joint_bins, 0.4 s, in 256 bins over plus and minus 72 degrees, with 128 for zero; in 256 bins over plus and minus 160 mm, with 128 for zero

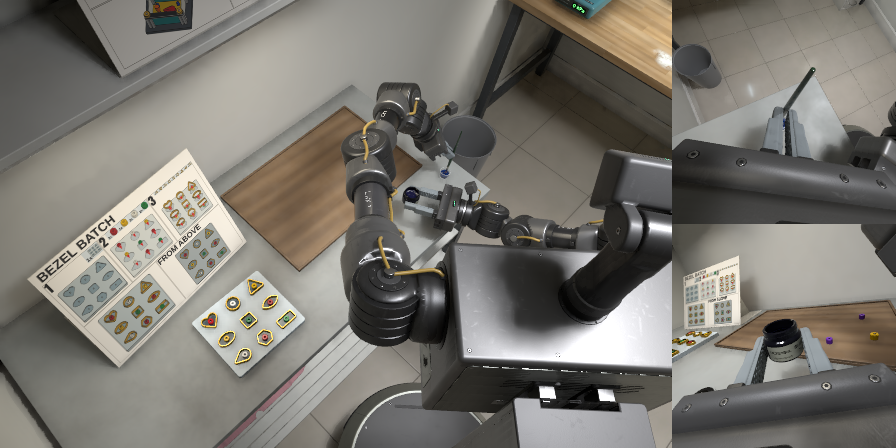R joints 47 10 -98 64 20 23 -124, 540 137 88, 26 97 0, 97 -26 0, 42. L joints 70 7 -73 33 -60 12 30, 685 33 100, 11 -63 -77, -99 -17 0, 5. Torso joints 861. Base. Camera -264 350 1267, 52 -2 -86, 4 -100 4

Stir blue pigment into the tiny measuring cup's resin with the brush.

128 129 128 128 128 129 128 76 128 126 129 128 128 126 129 0 128 128 128 128
